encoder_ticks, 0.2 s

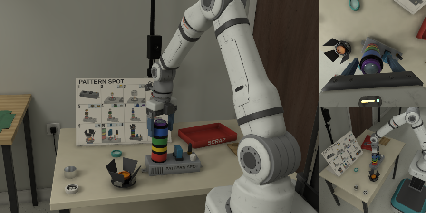R joints 73 27 111 0 41 168, 206 -472 165, 1 0 -100, -87 -49 0, 86. Torso joints 531. Base. Camera 478 619 666, -22 -91 -34, -97 22 4
2878,2360,3309,2053,2520,3954,86,531,0,0,2048

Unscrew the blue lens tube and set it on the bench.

2878,2360,3309,2053,2520,3954,46,531,0,0,2048
